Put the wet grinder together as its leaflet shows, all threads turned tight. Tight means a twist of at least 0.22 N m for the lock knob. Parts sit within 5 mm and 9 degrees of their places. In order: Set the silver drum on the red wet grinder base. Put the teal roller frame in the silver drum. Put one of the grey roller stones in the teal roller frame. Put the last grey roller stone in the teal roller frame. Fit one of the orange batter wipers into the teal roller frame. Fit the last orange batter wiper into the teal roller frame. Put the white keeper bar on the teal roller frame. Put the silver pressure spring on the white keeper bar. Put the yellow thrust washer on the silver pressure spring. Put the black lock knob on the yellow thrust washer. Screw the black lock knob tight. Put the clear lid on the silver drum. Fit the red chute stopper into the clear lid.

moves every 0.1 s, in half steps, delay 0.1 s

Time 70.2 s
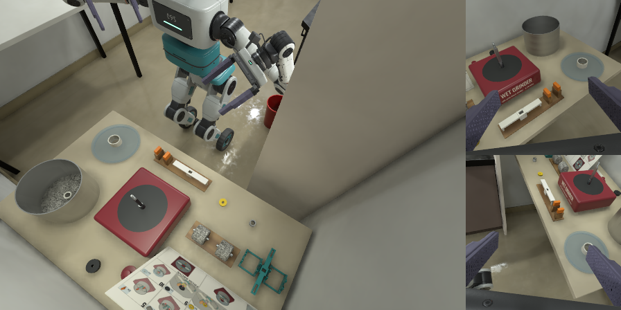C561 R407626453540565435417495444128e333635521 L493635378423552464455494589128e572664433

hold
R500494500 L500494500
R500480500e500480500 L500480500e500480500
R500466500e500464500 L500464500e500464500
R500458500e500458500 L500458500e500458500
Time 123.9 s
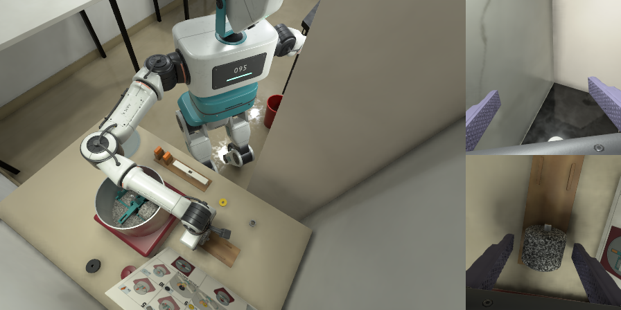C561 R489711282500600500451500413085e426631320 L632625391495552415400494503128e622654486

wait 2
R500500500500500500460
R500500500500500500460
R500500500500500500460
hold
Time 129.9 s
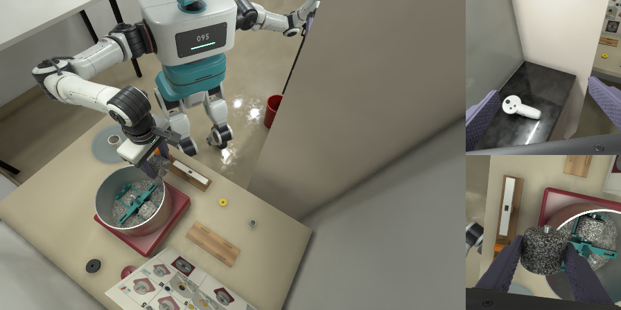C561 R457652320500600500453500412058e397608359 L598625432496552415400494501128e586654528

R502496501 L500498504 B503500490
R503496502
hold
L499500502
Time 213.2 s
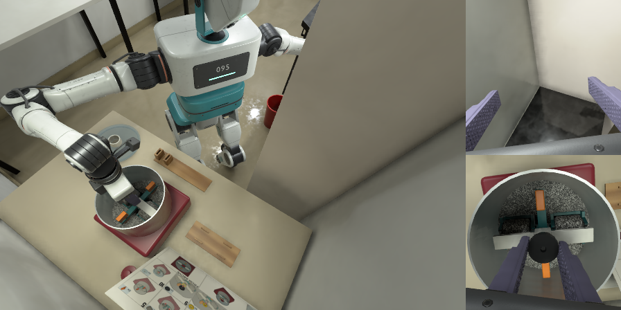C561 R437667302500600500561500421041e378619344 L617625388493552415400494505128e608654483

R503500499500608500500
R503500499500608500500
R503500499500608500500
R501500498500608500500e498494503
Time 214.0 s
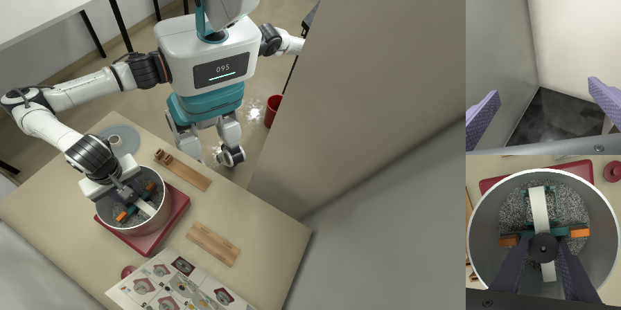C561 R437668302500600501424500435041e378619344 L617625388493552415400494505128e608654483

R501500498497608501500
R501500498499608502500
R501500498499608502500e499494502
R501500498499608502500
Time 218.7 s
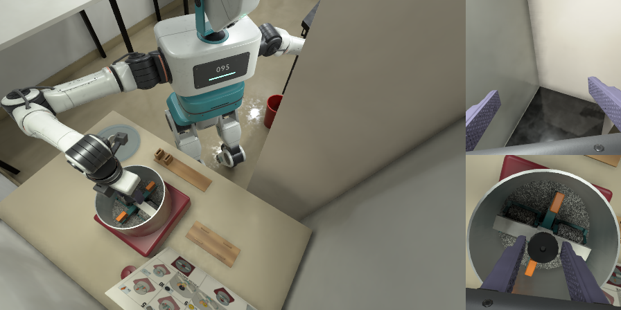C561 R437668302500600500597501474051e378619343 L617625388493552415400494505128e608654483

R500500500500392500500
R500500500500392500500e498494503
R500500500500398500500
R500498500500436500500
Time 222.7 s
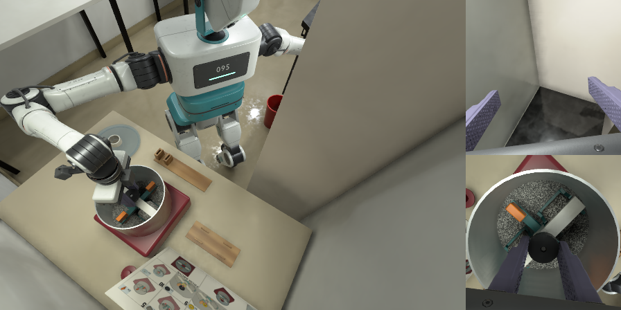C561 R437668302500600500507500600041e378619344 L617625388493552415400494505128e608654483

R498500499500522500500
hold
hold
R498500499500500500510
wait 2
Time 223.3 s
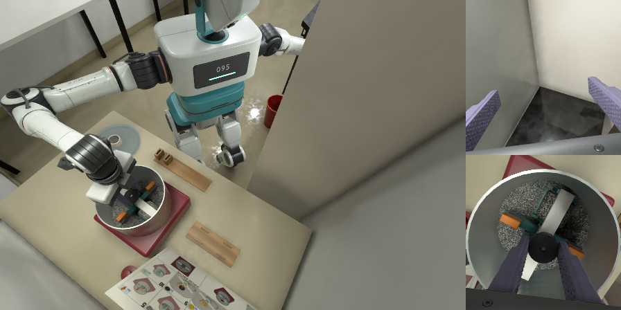C561 R437668302500600500525500597041e378619344 L617625388493552415400494505128e608654483

R500500500
R502500501500478500500e502490501
R502500501500436500500
R500500500500406500500
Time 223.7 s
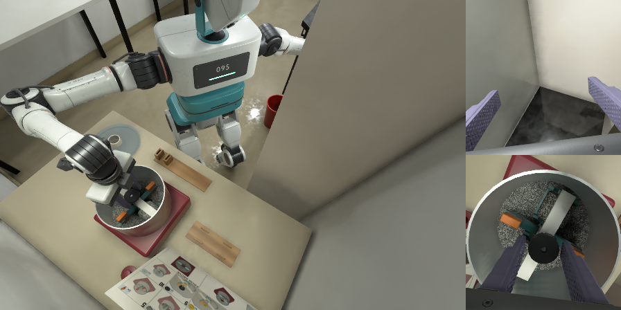C561 R437668302500600500519500598051e378618344 L617625388493552415400494505128e608654483

R500502500500398500500
R500500500500398500500
R500498500500398500500
R500500500500398500500
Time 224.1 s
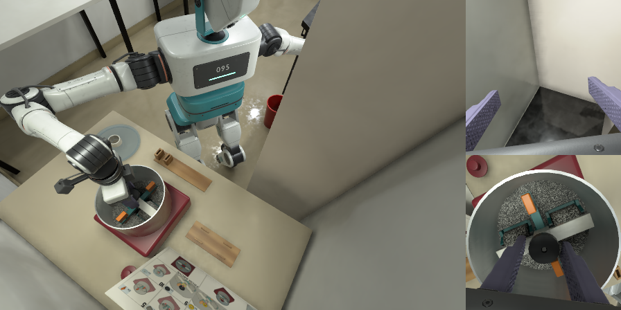C561 R437668302500600500449500586051e378619344 L617625388493552415400494505128e608654483

R500500500500398500500
R500500500501398498500
R500500500501398498500e499498502
R500500500500396500500
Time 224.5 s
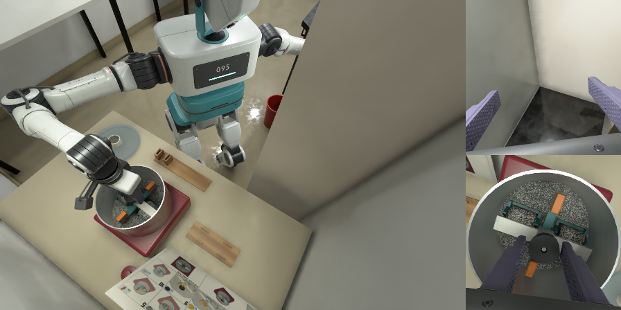C561 R437668302500600500404500526051e378619343 L617625388493552415400494505128e608654483

R500500500500396500500
R500502500500398500500
R498500499500398500500
R500500500500398500500e499496502
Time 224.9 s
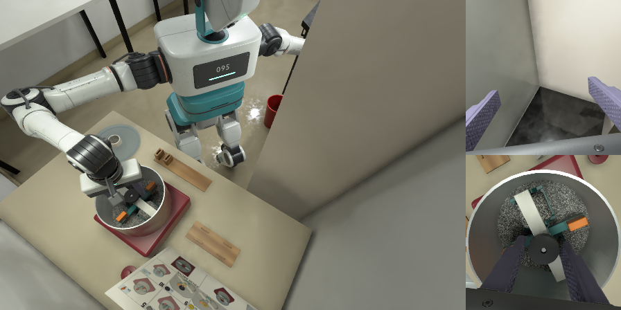C561 R437668302500600501408500460051e378619343 L617625388493552415400494505128e608654483

R500500500501398498500
R500500500501398498500
R500500500500398500500
R500500500500398500500
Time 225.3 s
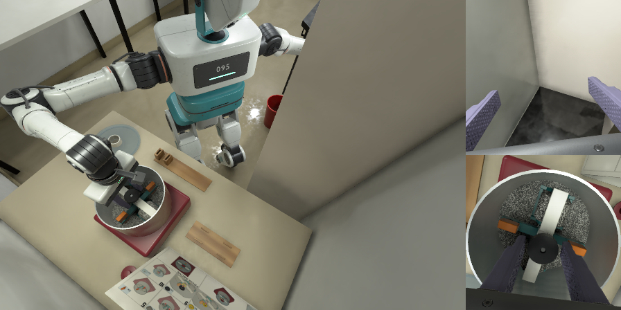C561 R437668302500600500462500407051e378619344 L617625388493552415400494505128e608654483

R500500500500396500500
R500500500500396500500
R500500500500398500500e498496503
R500500500501398498500
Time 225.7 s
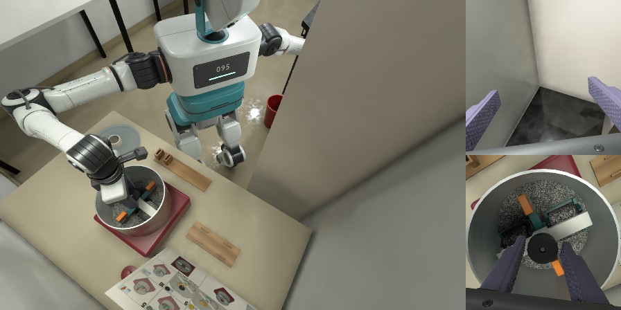C561 R437668302500600500538500407051e378620343 L617625388493552415400494505128e608654483

R500498500501398498500
R500500500500398500500
R500500500500398500500
R500500500500398500500
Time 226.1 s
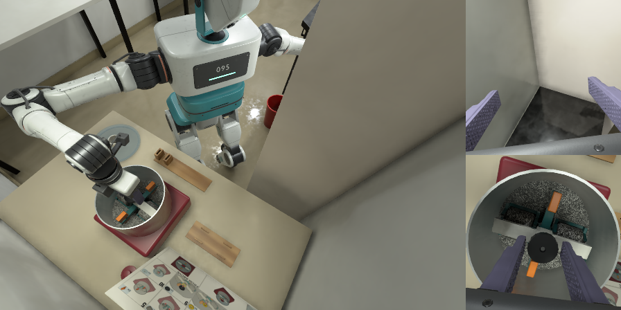C561 R437668302500600500595500468051e378620344 L617625388493552415400494505128e608654483

R500500500500398500500
R500500500500420500500
R500500500500460500500
hold
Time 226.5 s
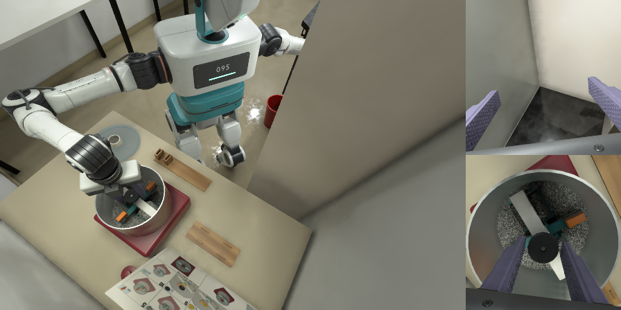C561 R437668302500600501593500537051e378620343 L617625388493552415400494505128e608654483

hold
R500500500500502500484
hold
hold
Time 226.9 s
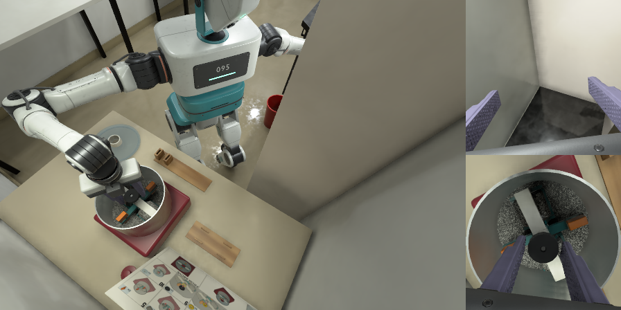C561 R437668302500600500591500542051e378620343 L617625388493552415400494505128e608654483

hold
hold
hold
R500500500500522500500
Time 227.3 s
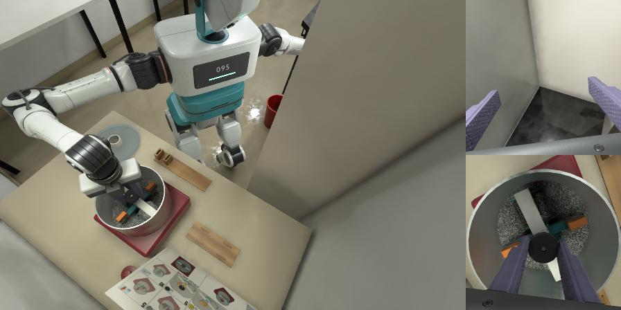C561 R437668302500600500591500541040e378620343 L617625388493552415400494505128e608654483

R500500500499566502495e498492503
R500500500499596502500
R500500500500604500500
R500500500500606500500
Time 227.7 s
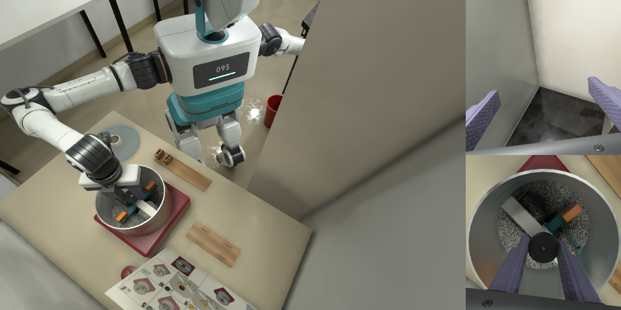C561 R437668302500600500600500501040e378619344 L617625388493552415400494505128e608654483

R500500500502606501500
R502500501502606501500
R502500501500606500500
R502500501499604502500
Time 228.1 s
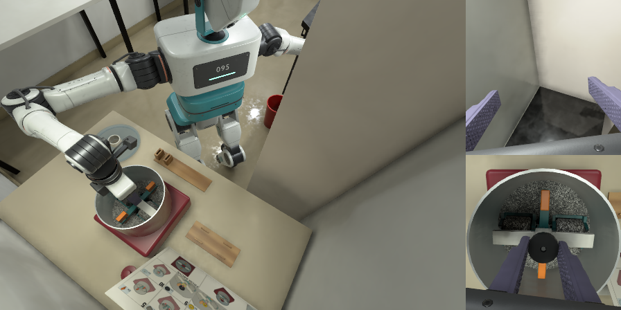C561 R437668302500600500571500429040e378620344 L617625388493552415400494505128e608654483

R503500499500604500500e499496502
R503500499500606500500
R503500499500606500500
R503500499500606500500
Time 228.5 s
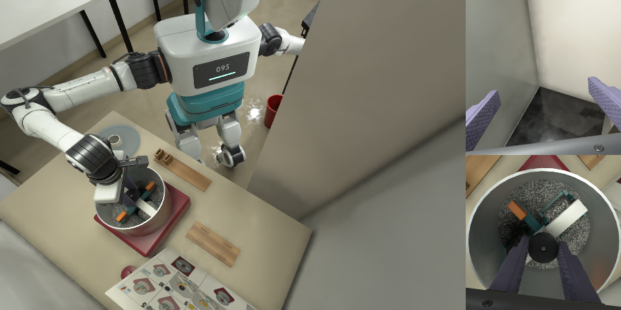C561 R437668302499600500499500400040e378619344 L617625388493552415400494505128e608654483

R503500499500606500500
R501500498498606499500
R501500498497606501500e498496503
R502500497499606502500
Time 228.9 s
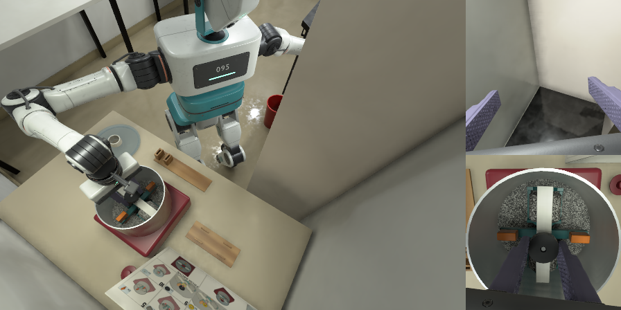C561 R437668302500600501428500430040e378620344 L617625388493552415400494505128e608654483

R502500497499608502500
R501500498500584500500
R501500503500542500500
hold
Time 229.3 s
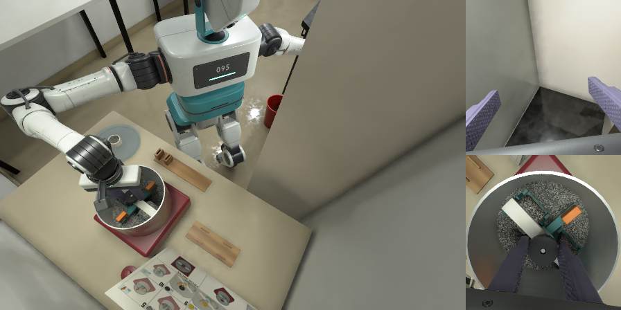C561 R437668301500600501400500495041e378619344 L617625388493552415400494505128e608654483

R502500501500502500493
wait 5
R500500500500500500510
hold
hold
hold
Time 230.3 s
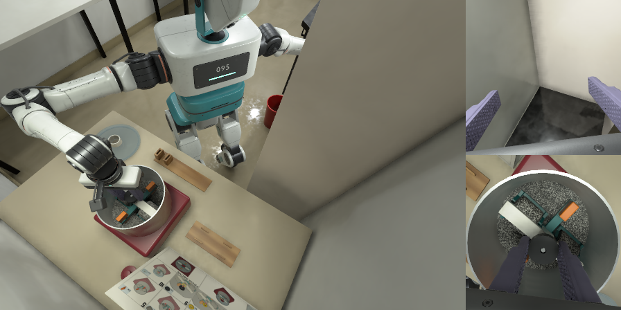C561 R437668302500600500400500500040e378619344 L617625388493552415400494505128e608654483

hold
hold
R500500500500476500500
R500500500500434500500
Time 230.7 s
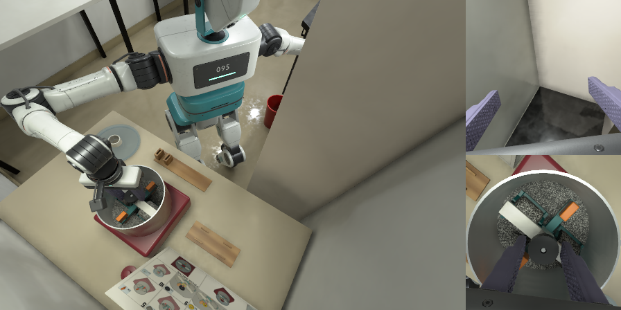C561 R437668302500600500400500500050e378619344 L617625388493552415400494505128e608654483

R500500500500404500500
R500500500500394500500e498494503
R500500500501394498500
R500500500501394498500
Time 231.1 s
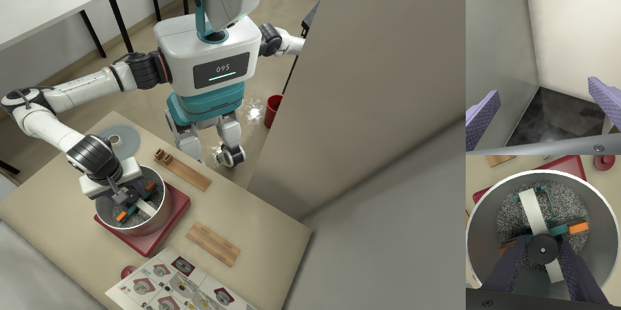C561 R437668302499600500419500442050e378619344 L617625388493552415400494505128e608654483

R500502500500418500500
R500500500500460500500
hold
hold
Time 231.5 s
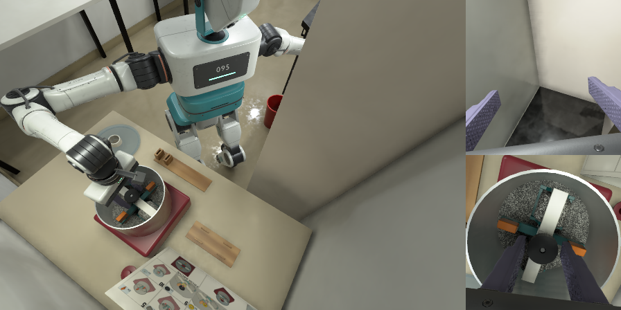C561 R437668302500600500463500407050e378619344 L617625388493552415400494505128e608654483

R500500500500500500485
hold
hold
hold
hold
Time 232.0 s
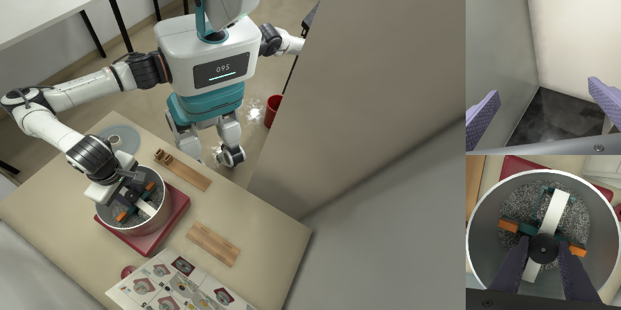C561 R437668302500600501464500407041e378619344 L617625388493552415400494505128e608654483

hold
R500500500500524500493
R500500500500566500504
R500500500499598502500
R500500500500608500500
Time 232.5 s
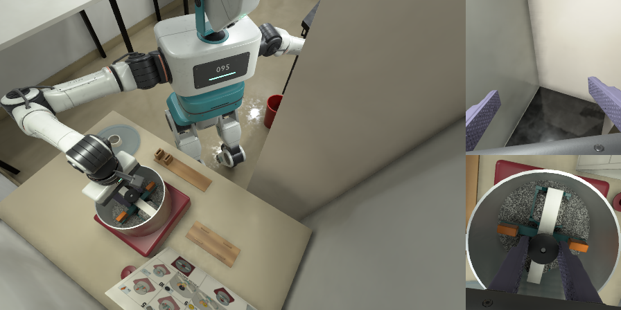C561 R437668302500600500452500412041e378619344 L617625388493552415400494505128e608654483

R500500500500610500500
R500500500500608500500e498494503
R500500500500584500500
R500500500500544500500
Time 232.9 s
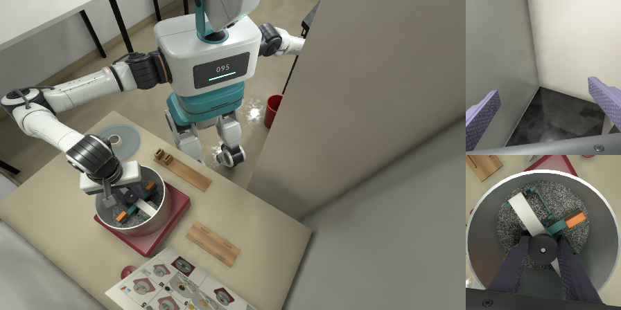C561 R437668302500600500402500481042e378619344 L617625388493552415400494505128e608654483

hold
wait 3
R502500501500500500510
hold
hold
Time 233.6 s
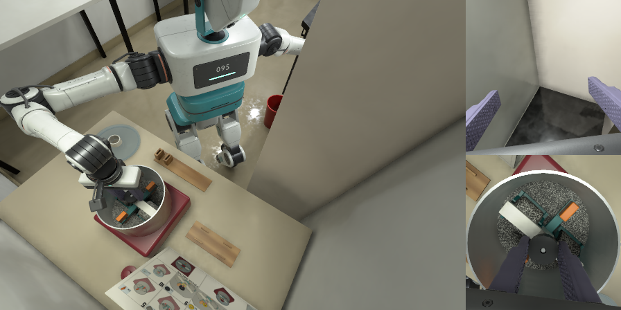C561 R437668302500600500400500500041e378619344 L617625388493552415400494505128e608654483

hold
R500500500
hold
R500500500500476500500
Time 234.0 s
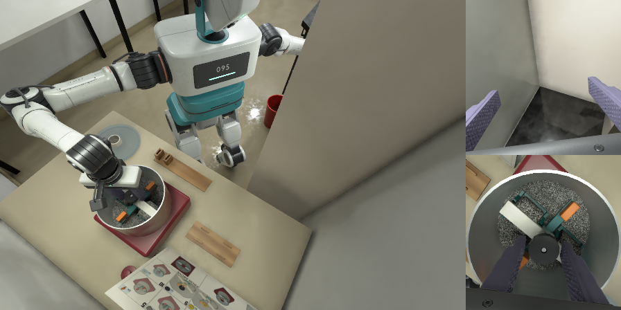C561 R437668302500600500400500500051e378619344 L617625388493552415400494505128e608654483

R500500500500434500500
R500500500500406500500
R500500500500396500500
R500500500500394500500
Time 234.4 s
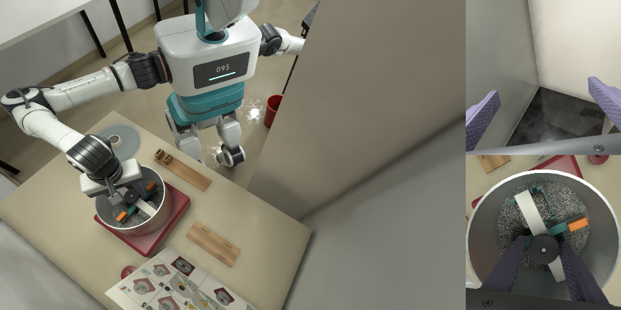C561 R437668302500600500413500451051e378619344 L617625388493552415400494505128e608654483

R500500500500394500500
R500500500500418500500
R498500499500460500500
hold
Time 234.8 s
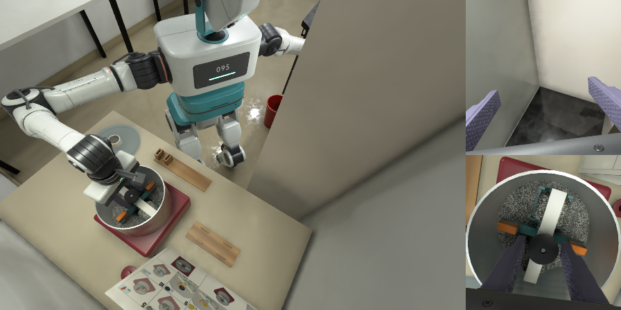C561 R437668302500600500459500409051e378620343 L617625388493552415400494505128e608654483

R500500500
R500500500500500500484
hold
hold
hold
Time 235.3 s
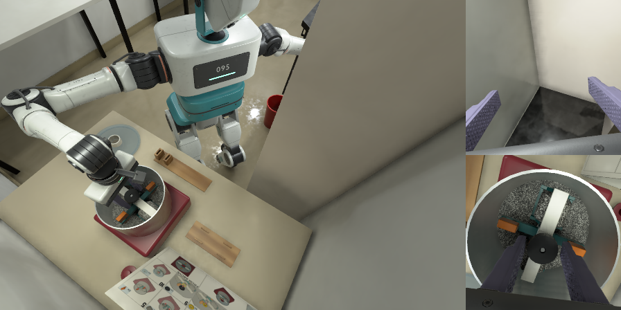C561 R437668302500600500464500407051e378620343 L617625388493552415400494505128e608654483

R500500500500502500500
hold
R500500500500524500500
R500500500500568500500e502492501
R500500500500598500500
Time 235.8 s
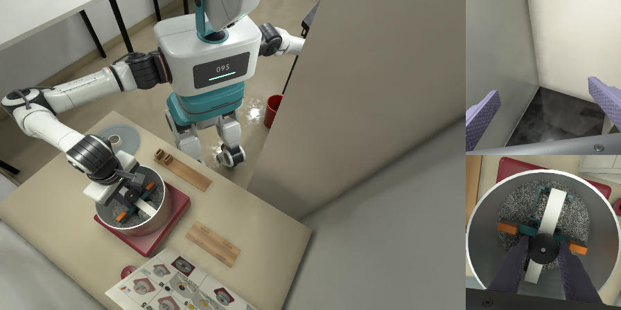C561 R437668302500600500452500412041e378620343 L617625388493552415400494505128e608654483

R500500500500606500500
R500500500500608500500
R501500498500610500500
R500500500500584500500
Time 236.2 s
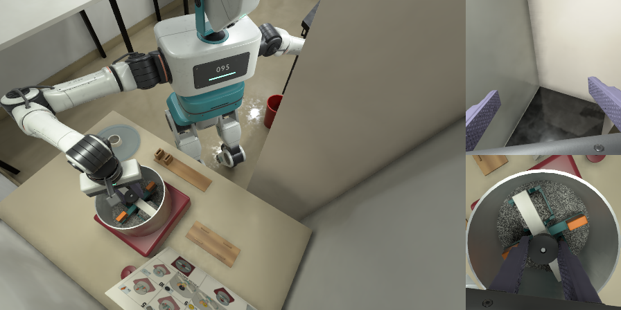C561 R437668302500600500404500472041e378619344 L617625388493552415400494505128e608654483

R500500500500542500500
hold
hold
R500500500500502500510
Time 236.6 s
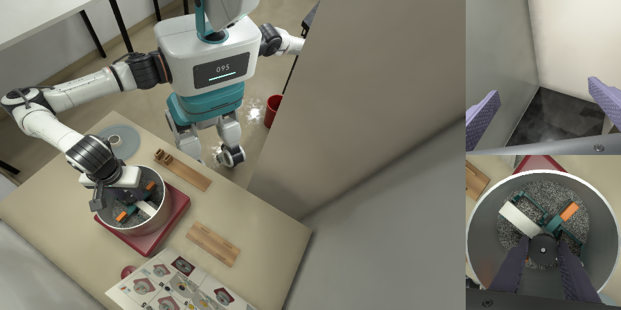C561 R437668302500600500400500500041e378619344 L617625388493552415400494505128e608654483

hold
hold
hold
R500500500500494500500
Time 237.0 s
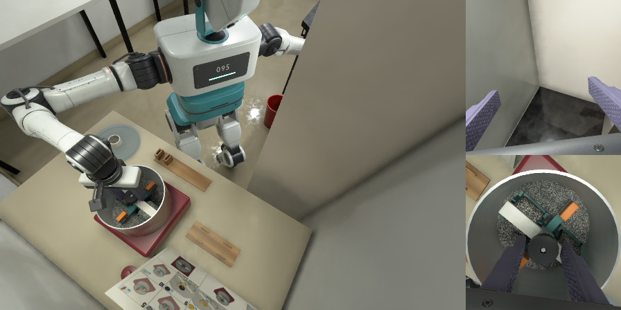C561 R437668302500600500400500501051e378619344 L617625388493552415400494505128e608654483

R500500500500456500500
R500500500500416500500
R500500500500398500500e503494499
R500500500500394500500
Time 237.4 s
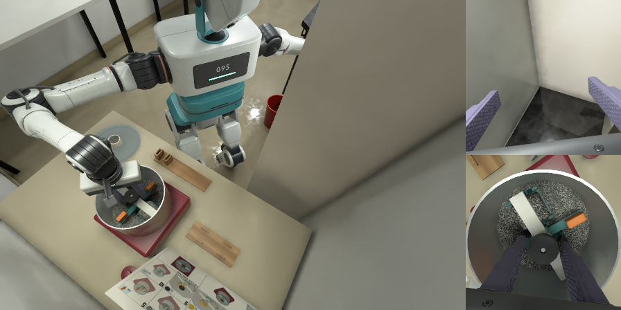C561 R437668302500600500408500460051e378620344 L617625388493552415400494505128e608654483

R500498500500394500500
R500500500500400500500
R500500500500438500500
R500500500500478500500
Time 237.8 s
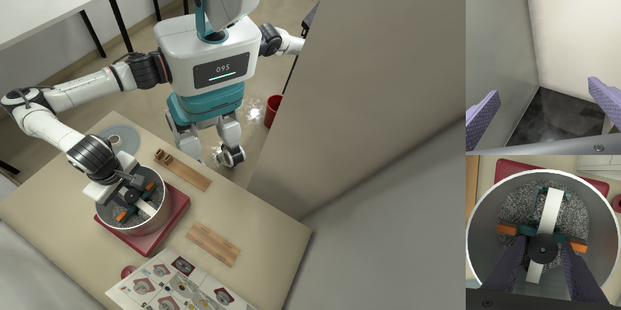C561 R437668302499600500454500411051e378619344 L617625388493552415400494505128e608654483

hold
R500500500500500500484
hold
hold
hold
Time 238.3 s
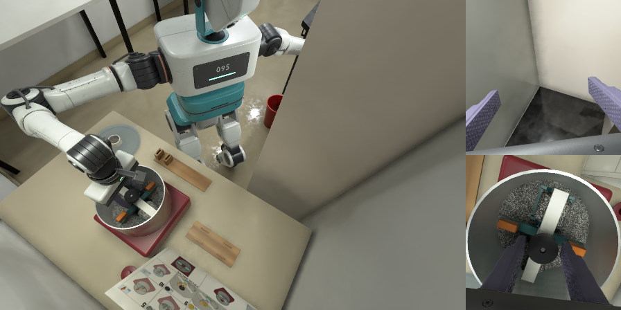C561 R437668302500600500463500407041e378619344 L617625388493552415400494505128e608654483

R500500500500508500500
R500500500500546500494
R500500500500586500500
R500500500500604500500
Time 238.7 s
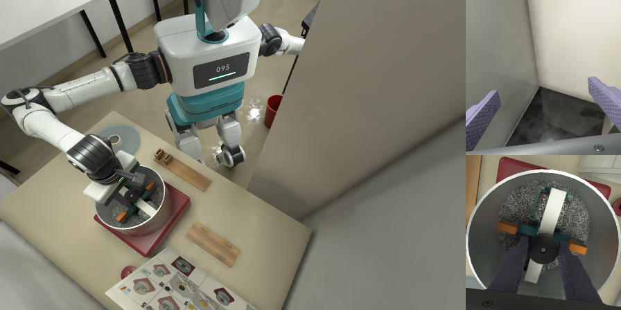C561 R437668302500600500451500413042e378619344 L617625388493552415400494505128e608654483

R500500500500608500500e498494503
R501500498500608500500
R501500498500602500500
R500500500500564500493
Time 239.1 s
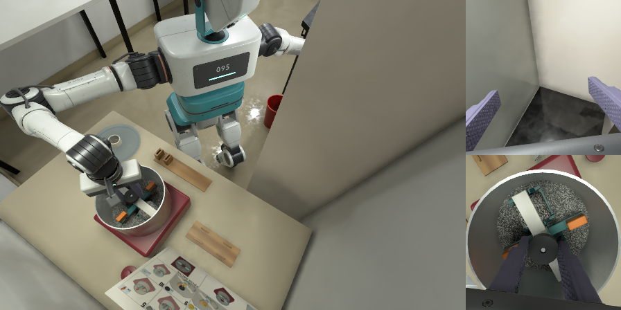C561 R437668302500600500404500472041e378619344 L617625388493552415400494505128e608654483

R501500503500524500500
R501500503500506500504
hold
hold
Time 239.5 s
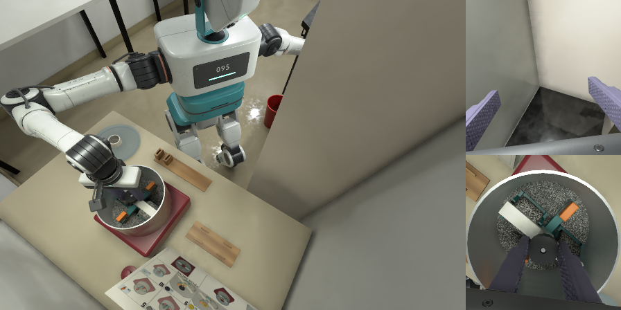C561 R437668302500600500400500501041e378619344 L617625388493552415400494505128e608654483

hold
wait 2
R502500501500500500510
hold
R500500500
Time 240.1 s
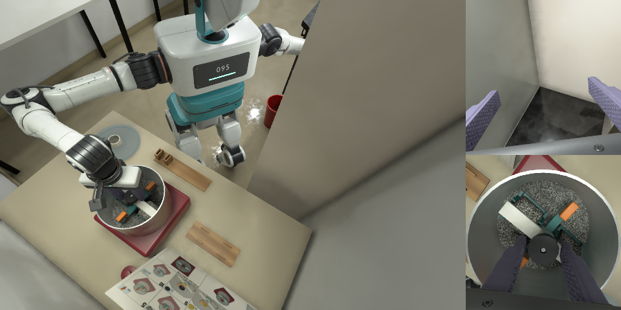C561 R437668302500600500400500501051e378619344 L617625388493552415400494505128e608654483

hold
R500500500500478500500
R500500500500438500500
R500500500500410500500
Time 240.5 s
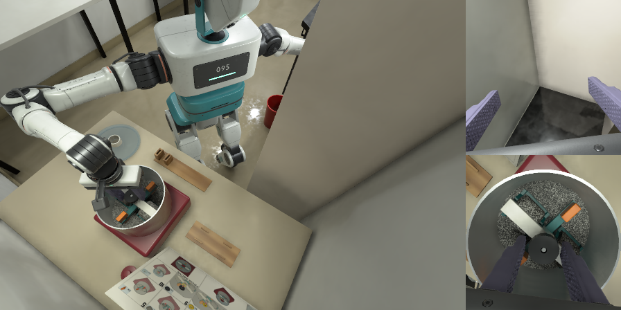C561 R437668302500600500400500495051e378619344 L617625388493552415400494505128e608654483

R500500500500402500500
R500500500500400500500
R498500499500400500500
R498500499500400500500e498494503
